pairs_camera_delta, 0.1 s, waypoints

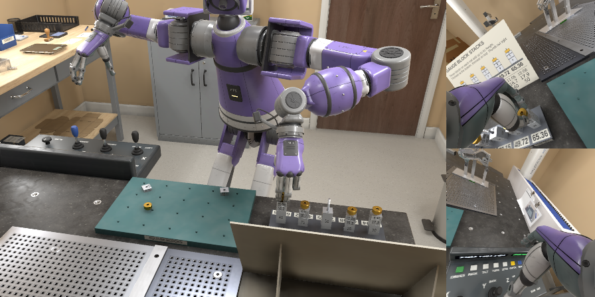R -403 -228 1294, 1 88 48, -73 34 -59, 96, tips 15 -12 123, 21 106 124, 4 106 125, -13 107 122. L 146 110 1006, 2 87 49, 6 -49 87, 13, tips 16 -33 124, 25 -61 126, 7 -61 125, -10 -40 60. Camera 695, -1 -87 -48

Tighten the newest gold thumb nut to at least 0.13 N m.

R: position x=+0 y=+0 z=+0 rotation rx=+0.0 ry=-0.2 rz=+0.0 | L: position x=+0 y=+0 z=-1 rotation rx=+0.3 ry=+12.0 rz=+7.2 grip=-13 thumb thumb_x=-1 thumb_y=-15 thumb_z=-5 index index_x=-2 index_y=+7 index_z=-2 middle middle_x=+0 middle_y=+6 middle_z=-2 ring ring_x=+0 ring_y=+0 ring_z=-2
